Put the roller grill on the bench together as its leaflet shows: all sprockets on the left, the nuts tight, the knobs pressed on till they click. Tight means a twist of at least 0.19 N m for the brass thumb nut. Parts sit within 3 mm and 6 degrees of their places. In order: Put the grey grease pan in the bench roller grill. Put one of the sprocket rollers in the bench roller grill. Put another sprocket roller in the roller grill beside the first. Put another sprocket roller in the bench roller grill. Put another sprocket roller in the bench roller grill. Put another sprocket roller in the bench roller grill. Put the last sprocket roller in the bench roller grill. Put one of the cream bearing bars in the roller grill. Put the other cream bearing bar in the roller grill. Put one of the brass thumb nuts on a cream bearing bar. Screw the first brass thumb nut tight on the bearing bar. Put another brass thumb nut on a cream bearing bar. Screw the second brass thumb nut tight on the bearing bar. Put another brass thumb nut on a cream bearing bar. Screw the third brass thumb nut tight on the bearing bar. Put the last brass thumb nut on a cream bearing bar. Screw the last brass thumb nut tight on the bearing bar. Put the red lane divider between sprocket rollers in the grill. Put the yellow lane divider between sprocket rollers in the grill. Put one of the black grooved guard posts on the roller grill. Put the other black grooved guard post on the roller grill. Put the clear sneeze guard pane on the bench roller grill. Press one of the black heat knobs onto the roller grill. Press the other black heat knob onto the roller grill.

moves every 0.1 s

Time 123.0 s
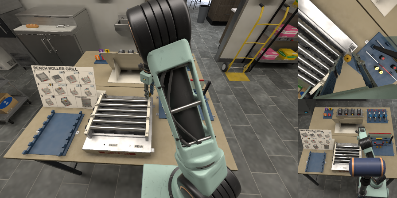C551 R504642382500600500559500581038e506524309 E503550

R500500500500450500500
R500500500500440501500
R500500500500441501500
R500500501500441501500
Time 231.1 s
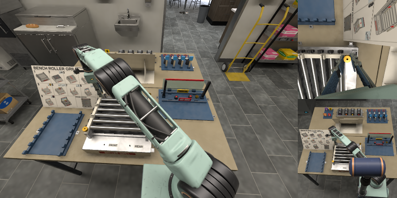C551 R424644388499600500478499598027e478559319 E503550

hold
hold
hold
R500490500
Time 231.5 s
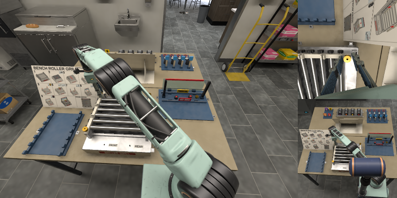C551 R424644387499600500478500598034e478559319 E503550

R500474500
R508462501500496500500
R520458502500490500500
R537472503499483500500
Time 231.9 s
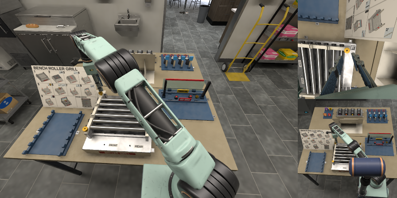C551 R430628388499600501468499595034e482552318 E503550

R552493504498476499500
R560507506498472499500
R562510507499470499500
R562510506499470499500
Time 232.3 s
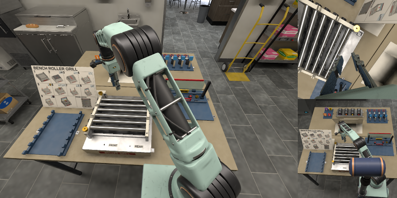C551 R456631390500600499433501574034e495538317 E503550

R562510506499470498500
R562510507499471498500
R560510506499471499500
R563510506499470498500
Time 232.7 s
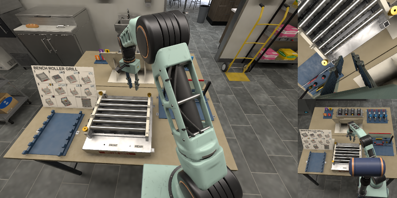C551 R483635393503600498408503538034e509531318 E503550

R562510506500471498500
R560509507500471498500
R561510507500471498500
R561510507500471498500
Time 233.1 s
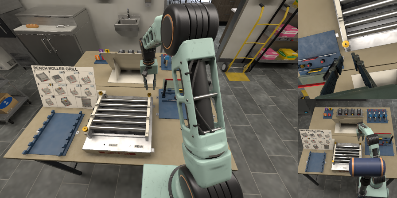C551 R510640395506600500400506496034e522528319 E503550

R562510507500471498500
R561510507500471498500
R562510507501470498497
R562510507501470499500
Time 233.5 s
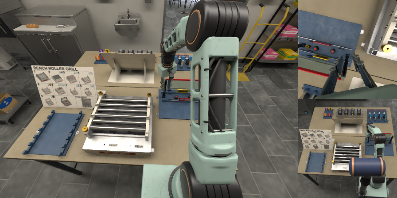C551 R536644397508600504412509453031e535527321 E503550

R561509507501471499500
R562510507501471499500
R560510507502471499500
R560510507502471499500
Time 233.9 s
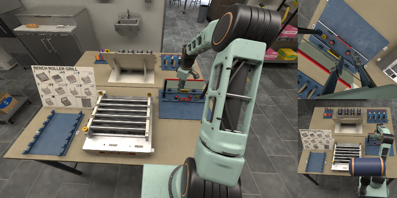C551 R563648400506599508440510421031e552529321 E503550

R561510507502471499500
R562510508502471499500
R561509507502471499500
R554510506502475499500
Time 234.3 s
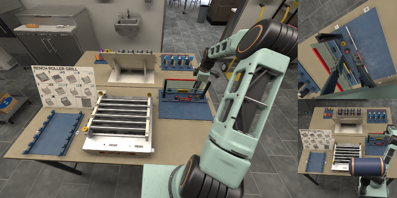C551 R590653402503599512479512403031e571536320 E503550

R541512505502481500500
R523513503502488500500
R509512501
R501508500
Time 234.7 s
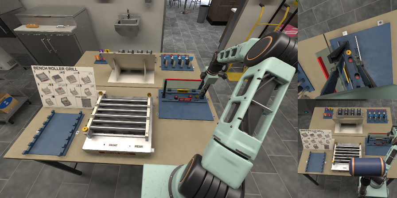C551 R599658403500599514493514401031e580543320 E503550

R499505500
R499503500
hold
R500500500
hold
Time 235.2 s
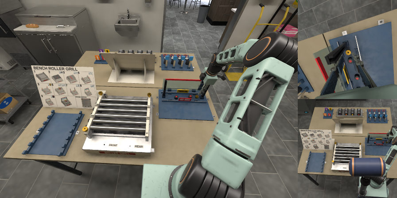C551 R599659403501599514493514401031e580543320 E503550

hold
R500502500
R500509500
R500517500
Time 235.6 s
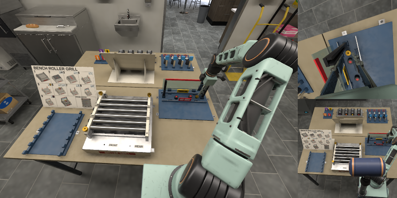C551 R599662403501599514493514401031e581544321 E503550

R500523501
R500524502
R501523502
R501521503
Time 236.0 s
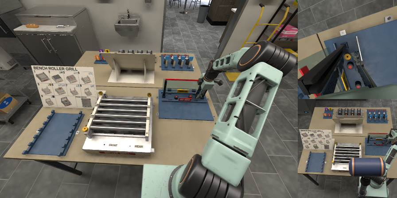C551 R599672404501599514493514401031e582550324 E503550

R500513502
hold
hold
R500499500500500500484
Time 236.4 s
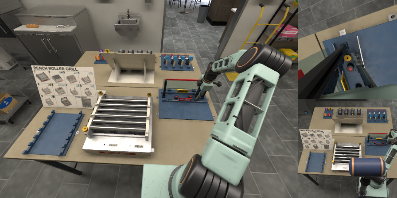C551 R599674404501599514493514401031e582552325 E503550

R500500500
hold
hold
hold
hold
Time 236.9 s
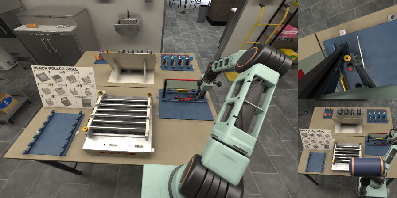C551 R599674404501599514493514401025e582552325 E503550

R500486500
R500471500
R500455500
R500448500
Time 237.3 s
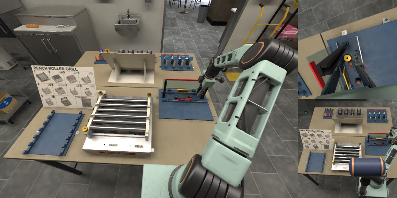C551 R599663404501599515493515401025e581546322 E503550

R501443500499500500500
R500445500
R500453500
R500462500
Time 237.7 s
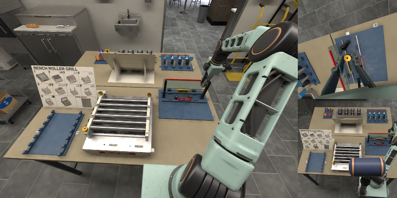C551 R599642404501599514493514401025e577536316 E503550

R500472500
R501480500
R501488501
R500494500
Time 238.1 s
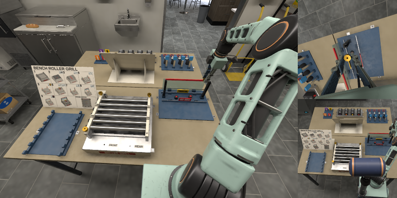C551 R599630404501599514493514401025e576533314 E503550

R500497500
R500498500
hold
hold
hold
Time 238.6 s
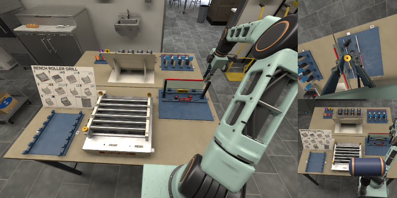C551 R599629404501599514493514401025e576533314 E503550

B496498500
B484494500
B471489500
B465487500
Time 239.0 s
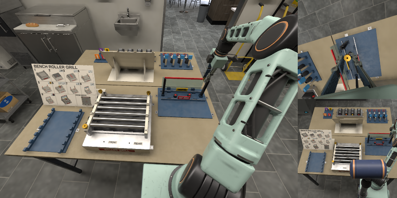C551 R599630404501599513493513401025e577533311 E503550

B472489499
B486494499
hold
hold
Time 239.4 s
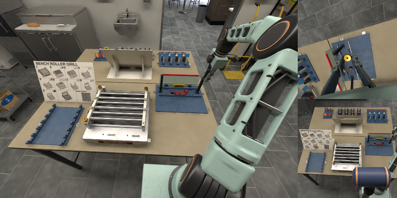C550 R599629405500599514493514401025e576533314 E503550

hold
hold
hold
hold
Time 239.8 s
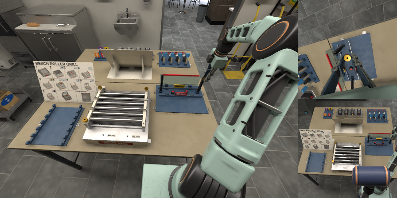C551 R599629404501599514493514401025e576533314 E503550

R496486497500499500500
R489474492500496500500
R472481479499491500500
R455497467499486500500
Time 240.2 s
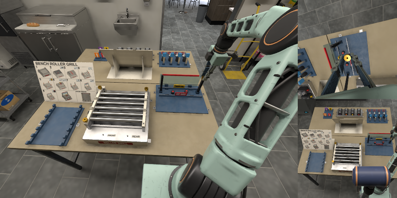C551 R590623398499599514502514401024e573527309 E503550

R448504462499483499500
R445504459498482500500
R446504460498483500500
R447505461498483500500
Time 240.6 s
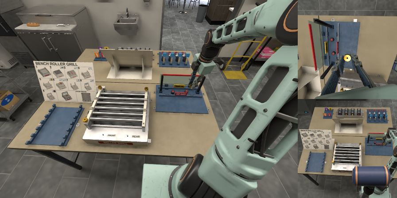C551 R566625382498599512528512405024e564515296 E503550

R448504461498483500500
R448504461498483500500
R446505460498482500500
R446505460498482500500
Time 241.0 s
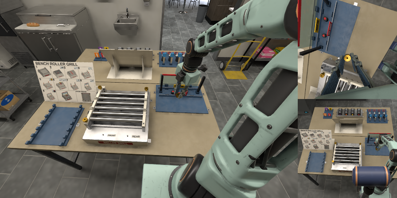C551 R543627365496599510552510415024e554509287 E503550

R447505461498483500500
R448504461498483500500
R447504461498483500500
R448505462498483500500
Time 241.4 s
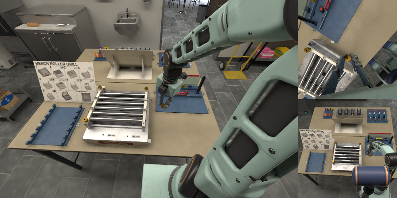C551 R520628348495600506572508431024e544505278 E503550

R448505462498483500500
R449505463499484500500
R457505469499486500500
R468507477499489501500
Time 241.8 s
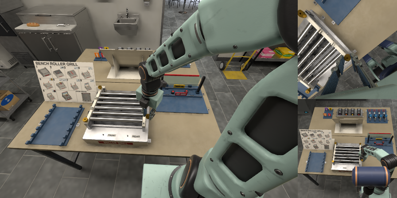C551 R501630335495600505585506447024e537503274 E503550

R482509488499494501500
R493510496
R498508500
R499504501
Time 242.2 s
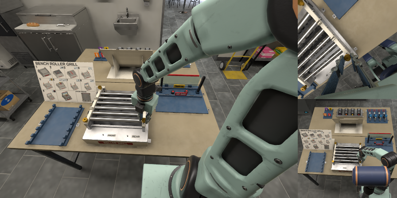C551 R496635332494600503587507452024e538504277 E503550

R500502500
hold
hold
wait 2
R499500501
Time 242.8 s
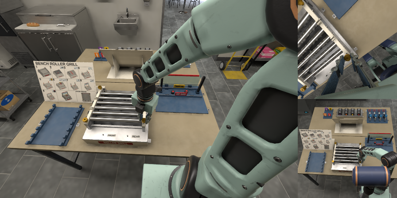C551 R496635332494600503587507452024e538504278 E503550

R498500503
R497502503
R498504501
R500505500
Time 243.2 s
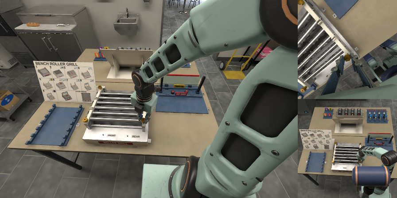C551 R495636333494600503587506451024e538505280 E503550

R500505500
R500505500
R500505500
R500505500
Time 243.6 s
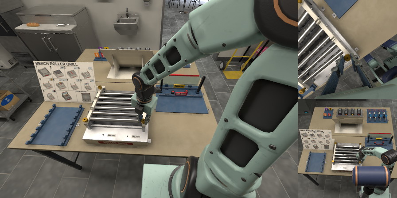C551 R495638333494600503587507451024e539506283 E503550

R500505500
R500505500
R500505500
R500504500
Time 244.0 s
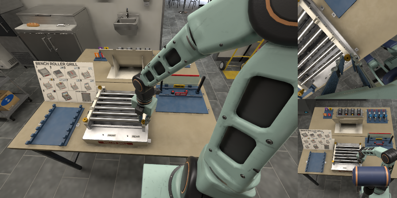C551 R495640333494600503587507451024e539506285 E503550

R500500500
hold
hold
hold
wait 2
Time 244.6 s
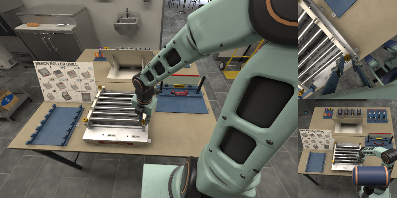C551 R496640333494600503587506451024e539506285 E503550

R499500501500500500515
hold
hold
hold
